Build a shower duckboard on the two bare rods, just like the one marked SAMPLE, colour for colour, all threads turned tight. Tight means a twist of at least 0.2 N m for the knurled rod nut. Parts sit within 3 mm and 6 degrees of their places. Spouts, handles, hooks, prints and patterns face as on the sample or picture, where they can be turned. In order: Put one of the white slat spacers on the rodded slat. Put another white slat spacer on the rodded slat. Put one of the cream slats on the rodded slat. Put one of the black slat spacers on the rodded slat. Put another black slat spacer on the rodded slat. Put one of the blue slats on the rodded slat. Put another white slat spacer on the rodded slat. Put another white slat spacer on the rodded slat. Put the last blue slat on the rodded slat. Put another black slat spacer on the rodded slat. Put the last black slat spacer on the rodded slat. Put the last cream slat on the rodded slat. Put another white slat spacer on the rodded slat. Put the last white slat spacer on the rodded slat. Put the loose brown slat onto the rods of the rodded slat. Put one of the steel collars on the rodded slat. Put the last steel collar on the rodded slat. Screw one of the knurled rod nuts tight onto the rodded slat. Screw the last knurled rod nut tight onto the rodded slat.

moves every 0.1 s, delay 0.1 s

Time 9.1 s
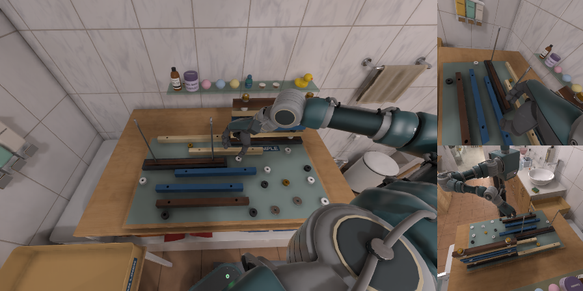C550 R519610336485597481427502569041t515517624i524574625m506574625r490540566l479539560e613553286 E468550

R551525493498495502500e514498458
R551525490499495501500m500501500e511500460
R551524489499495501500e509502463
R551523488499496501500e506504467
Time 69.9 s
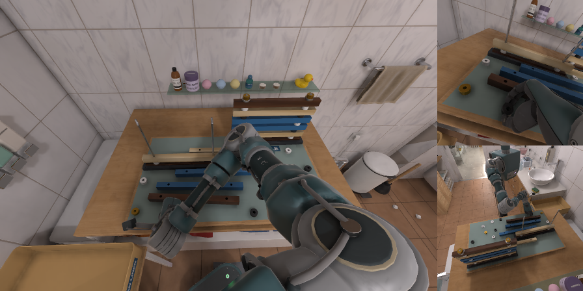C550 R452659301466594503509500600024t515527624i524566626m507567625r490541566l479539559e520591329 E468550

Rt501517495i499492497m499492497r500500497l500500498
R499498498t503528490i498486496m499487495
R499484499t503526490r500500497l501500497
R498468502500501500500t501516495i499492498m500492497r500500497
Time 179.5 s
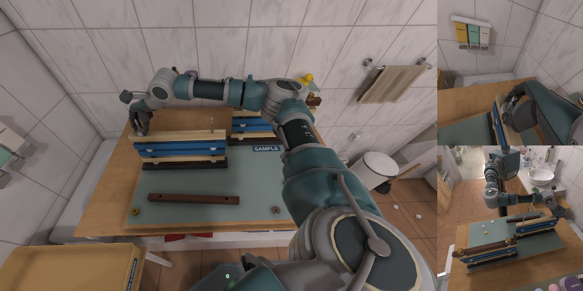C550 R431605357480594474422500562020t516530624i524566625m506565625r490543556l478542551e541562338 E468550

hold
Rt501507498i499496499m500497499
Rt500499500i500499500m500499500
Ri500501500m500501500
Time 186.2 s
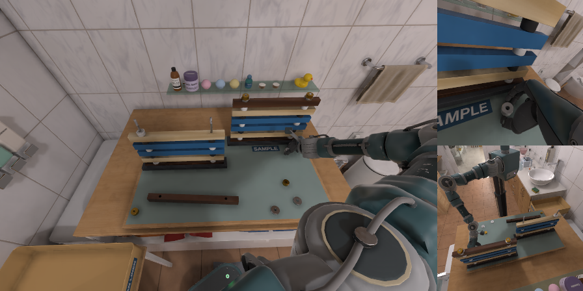C550 R587659378475594522565499576029t515525625i524569626m506569626r490541566l478539560e608555295 E468550

Rt500504499i500497499m500498499
Rt501515496i499492498m499492497r500500498l501501498
R498498498500500501500t502520493i498489497m499489496r500500497
R496484496500498501500t502518494m500491497r500500497l501501497
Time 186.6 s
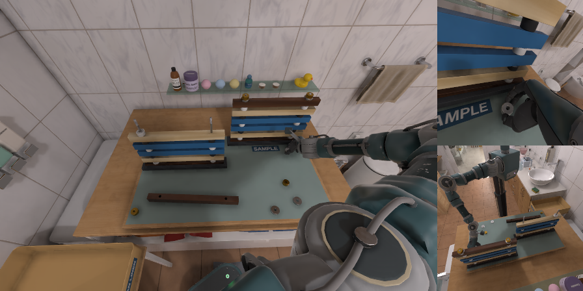C550 R587659377474594522564500576020t515530624i524566625m506565624r490541565l479540558e608555295 E468550

R493469492500495500500t502514496i499491497m500494498r500500497e513494475
R487458483500491500500t501513497i499491498r500500497l500500498
R481455476500486500500t501512497m500495499r500500497l500500498
R475456473500482500500t501514496r500500497l500500498
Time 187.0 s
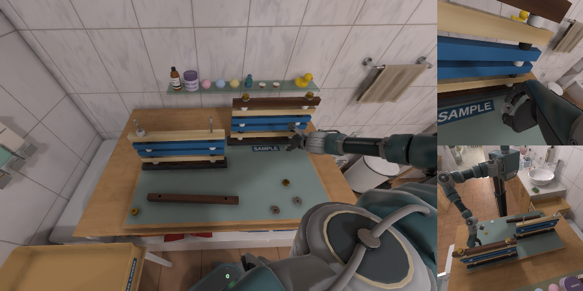C550 R582644372472594518555500584021t514529624i524565625m506565625r490541561l479540555e614551282 E468550

R471459474500481500500
R467461478500481500500t502513496i499493498m500495498r500501497l500501498
R464461483500482501500t502510497i499494498m500496498l500501498
R461461488500482501500t502509498r500501498l500501498
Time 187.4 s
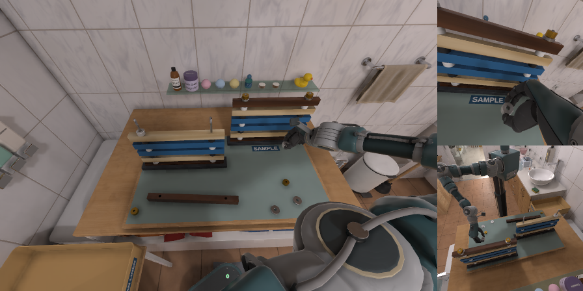C550 R569627363468594511531500595021t514529624i524566625m506565625r490541558l478541553e616542273 E468550

R458461492500483500500t502508498m500497499r500501498l500501498
R457461495500484500500t502510497i498493498m500496499
R456462497500486501500r500501499e497494507
R456462500500486501500t502513497e498501510
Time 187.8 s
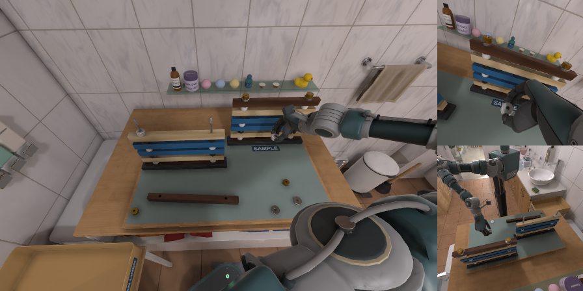C550 R552612360467594503509500600021t515529624i524565625m506565625r490542556l478542551e615537274 E468550

R455462502500486500500
R455463502500487500500t502515496i499491498m500495498
R454464502500487501500t501514496
R453465503500488501500t501512497i499492498
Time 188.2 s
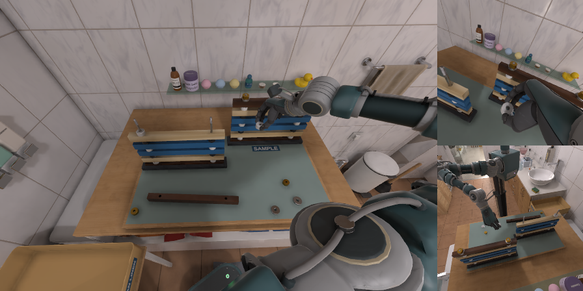C550 R534597360466594497490500599021t515529624i524566626m506565625r490542556l478542551e613540281 E468550

R453466503500488500500t501510498i499493498m500497499
R451469503500489500500t501506499i499495499m500498500
R449473503500491500500m500499500
R446482504500494501500t501505499i499496499l501500501
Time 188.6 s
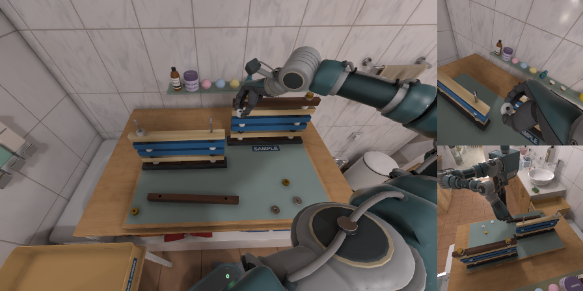C550 R515584362467594491474500597022t514528624i524566626m506565625r490542556l478542551e606550298 E468550

R447492504500497501500t501504499i499497499r500500501l501499501
R459503503m500500499r500500502l501499502
R473509501t501503499r500499503l500499502
R488508499501500500500t501504499
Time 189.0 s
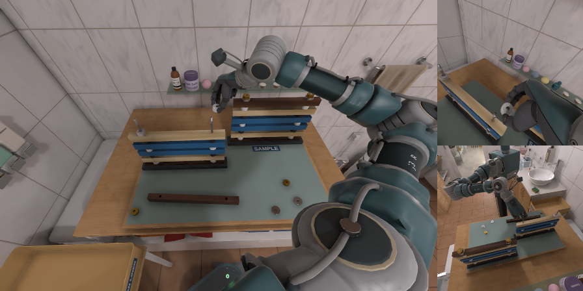C550 R498584363467594490472500596022t514528624i524566625m506566625r490542558l479541553e596559312 E468550

Rt501507499i499495499m500498500
Rt502510497i499494498m500496499r499501499l500500499
R500499498t502511497i499493498r499501498l500501498
Rt501510497i499494498m500497499r500501498
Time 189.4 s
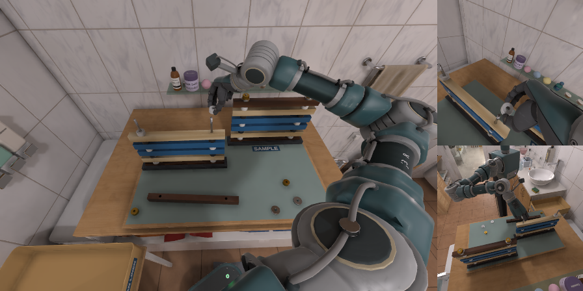C550 R497585363467594491472500596021t515529624i523566625m506565625r490542558l478541552e595559313 E468550

Rr500501498
R498500496i499493498
R496500491m500496499
R494501488501500499500t502511497
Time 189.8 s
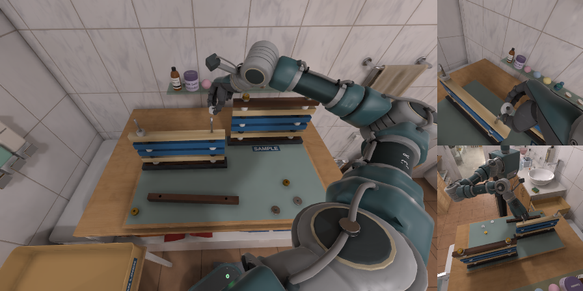C550 R497585362467594491472500596021t514529624i524566625m506565625r490543556l478542551e595559313 E468550

R494501488
R496502492r500500499
R498503495
R499504498
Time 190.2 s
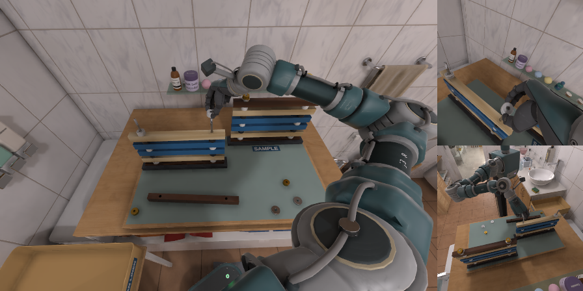C550 R495586359468594492472499596021t514529624i524566625m506565625r490543556l478542551e594560313 E468550

R500505498
R500506498
R500509498
R499515498
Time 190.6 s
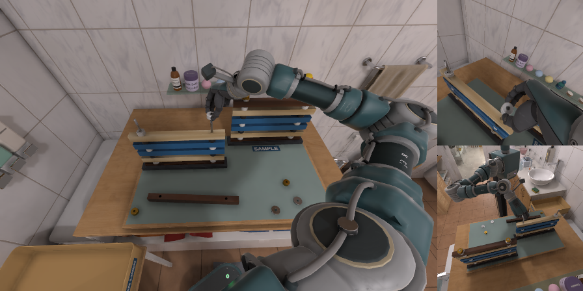C550 R495589359468594491472499596021t514529624i524566625m506565625r490543556l478542551e595560313 E468550

R499523498t501510498
R500528498
R500531499
R499528498
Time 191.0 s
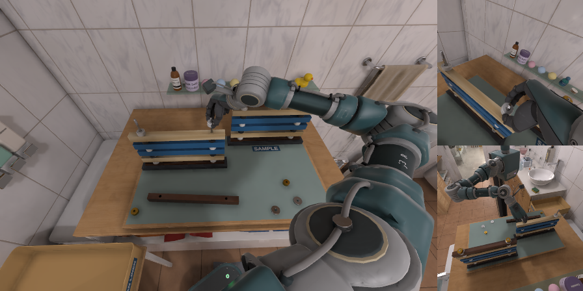C550 R495600359468594491472499596021t514529624i524566625m506565625r490543556l478542551e596561312 E468550

R499520498t502509498m500497499
R500511498t502508498i499494499m500498499
hold
hold
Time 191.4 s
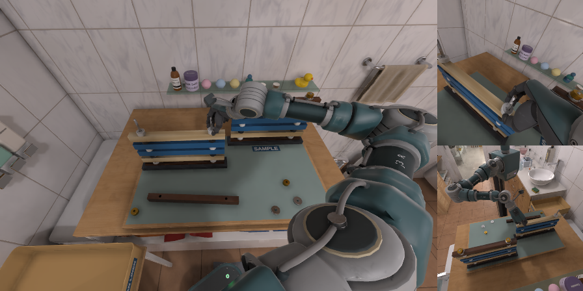C550 R495605359468594491472499596021t515529624i524566626m506565625r490543556l478542551e596562311 E468550

R499500498500500499500t501507498m500498500
Ri499494498
hold
Rt501509498
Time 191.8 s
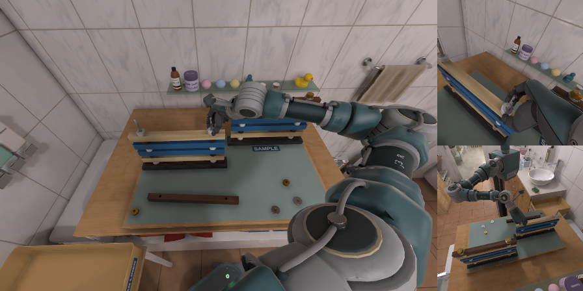C550 R495605359469595491472499596022t515528624i524566625m506565625r490543556l478542551e596562312 E468550

Rt500504499i500497499m500499499
Rt500501500i500500501m500501500
Rt500499500i500501500
Rt500498500i500501500m500502500
Rt500498500i500502500m500502500
Rt500497500i500503500m500503500
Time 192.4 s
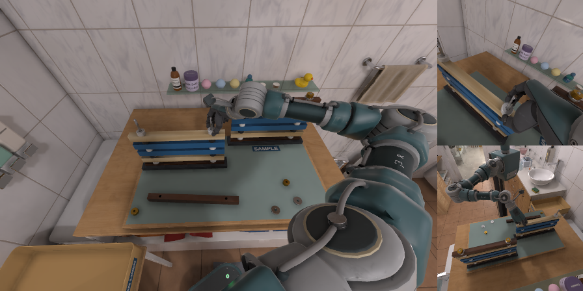C550 R495606359469595491472499596026t514526624i524568626m506567625r490543556l478542551e596562312 E468550

Rt500495500i500505500m500505500r500499504l500499501
R500499499m500505500l501497503
Rt501497500r500498507l501498505
hold
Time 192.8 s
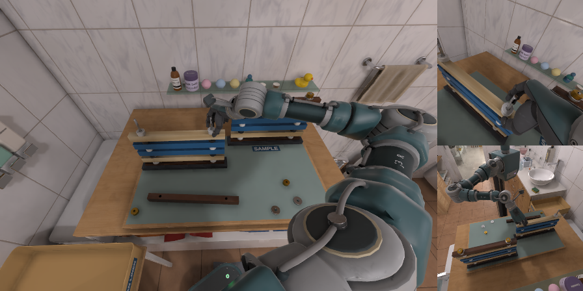C550 R495606359469595491472499596035t515522624i524572626m506572625r490541561l479539554e596562312 E468550

Rr500501503
Rr500500502l500500502
R504493500r500500502
R513481503l500500502
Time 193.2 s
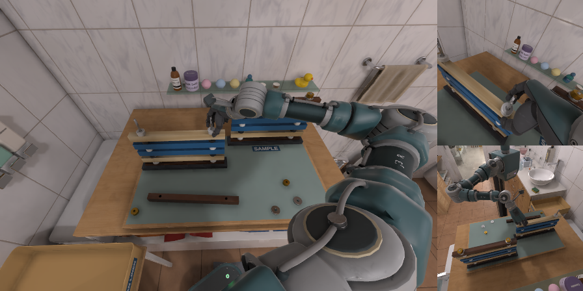C550 R496605359469595491472499596036t515521624i524572626m506573625r490541565l478539558e596562311 E468550

R512466503500502498500r500499501
R498454499499503497500l501500501e491496510
R478455489498504495500e475505526
R465467479498505494500
